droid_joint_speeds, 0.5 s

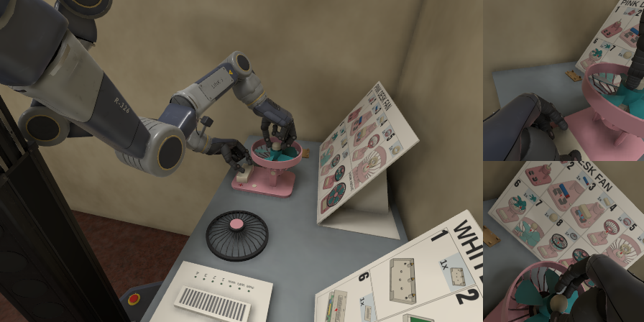R joints -53 41 5 59 -38 -86 68, 493 126 145, 0 0 -100, 93 -37 0, 24, tips 13 26 125, 24 65 126, 6 65 125, -9 41 57, -22 41 51. L joints 20 -28 -10 96 24 -14 26, 409 183 46, 52 -49 -70, -70 -71 -2, 19, tips 20 -23 124, 17 -71 125, 6 -44 73, -9 -40 64, -21 -40 58. Torso joints 684. Base. Camera 263 -472 490, 17 83 -54, 97 -22 -3

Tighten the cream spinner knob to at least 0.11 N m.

[0.55, -0.33, -0.19, 0.50, 1.33, 0.59, -2.35, 0.69, 0.002, -0.001, 0.000, 0.000, 0.005, 0.000, 0.000, 0.004, 0.000, -0.001, -0.001, 0.015, 0.001, -0.004, 0.013, 0.00, 0.00, 0.00, 0.00, 0.00, 0.00, 0.00, 0.75, 0.000, 0.000, 0.000, 0.000, 0.000, 0.000, 0.000, 0.000, 0.000, 0.000, 0.000, 0.000, 0.000, 0.000, 0.000, 0.000, 0.000, 0.000, 0.000]
